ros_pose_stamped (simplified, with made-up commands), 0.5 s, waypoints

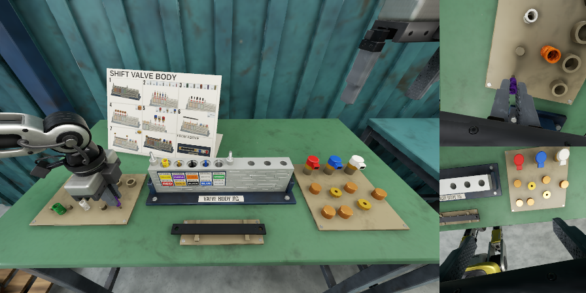R 350 -307 333, 0 0 -100, 0 -100 0, 110. L 411 226 57, 0 0 -100, 99 -12 0, 10. Base. Head -8 40. Camera 124 -11 441, 76 -10 -64, -13 -99 0
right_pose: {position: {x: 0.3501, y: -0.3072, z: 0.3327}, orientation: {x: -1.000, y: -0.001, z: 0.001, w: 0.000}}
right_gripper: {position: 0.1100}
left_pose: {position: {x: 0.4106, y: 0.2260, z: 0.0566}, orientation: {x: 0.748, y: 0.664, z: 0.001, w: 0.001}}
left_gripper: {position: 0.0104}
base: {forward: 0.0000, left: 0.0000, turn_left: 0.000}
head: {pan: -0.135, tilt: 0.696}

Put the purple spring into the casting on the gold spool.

right_pose: {position: {x: 0.3503, y: -0.3074, z: 0.3326}, orientation: {x: -1.000, y: -0.001, z: 0.001, w: 0.000}}
left_pose: {position: {x: 0.4169, y: 0.2053, z: 0.1232}, orientation: {x: 0.748, y: 0.664, z: 0.001, w: 0.000}}
left_gripper: {position: 0.0000}
